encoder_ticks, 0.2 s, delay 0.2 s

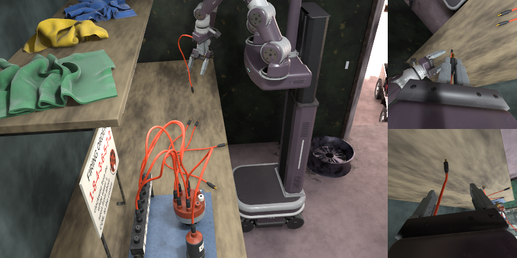R joints 28 17 57 93 81 35 -159, 404 -230 962, 34 46 -82, -81 59 -1, 80. L joints -37 28 -12 118 17 38 -25, 363 -88 1143, 1 -24 -97, 75 64 -15, 13. Torso joints 816. Base. Camera 429 1545 1831, 0 -81 -58, -100 4 -6
2369,2239,2699,3109,2964,2449,240,80,1632,2370,1907,3388,2246,2485,1760,13,816,0,0,2048

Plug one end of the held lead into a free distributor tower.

2367,2239,2700,3108,2966,2448,240,80,1633,2369,1908,3389,2247,2484,1759,0,816,0,0,2048
